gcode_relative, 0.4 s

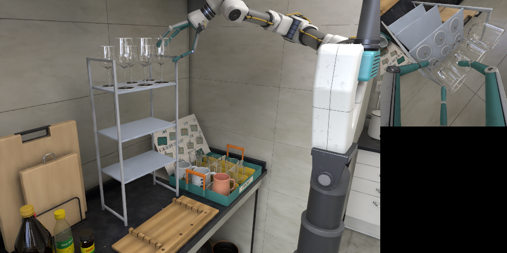R 681 -32 695, 69 34 -64, 58 28 77, 88, tips 0 -51 199, 43 25 199, -44 25 199. Base. Camera -143 823 746, 60 -74 -31, -77 -63 1

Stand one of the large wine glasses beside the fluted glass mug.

G91 G1 X7.2 Y3.6 Z-1.5 A0.0 B0.0 C0.0 S88.3
